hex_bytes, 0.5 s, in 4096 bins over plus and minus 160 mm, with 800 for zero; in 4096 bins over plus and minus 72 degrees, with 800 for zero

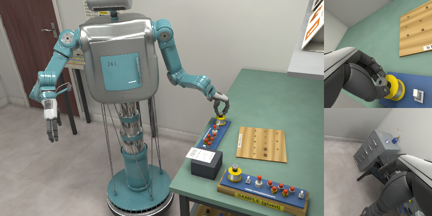R -494 698 1086, 0 100 0, 11 0 -99, 96, tips 15 -12 123, 21 106 124, 4 106 125. L 257 873 1442, 0 100 1, -94 0 -35, 19, tips 16 -28 125, 24 -61 125, 6 -63 125. Base. Camera 1778, -4 49 87, 100 7 0

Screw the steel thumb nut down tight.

8008008008008008000008008008008008008008008008007F8809807802802D87FB280078D7D57F382E7E78008337EC800800800
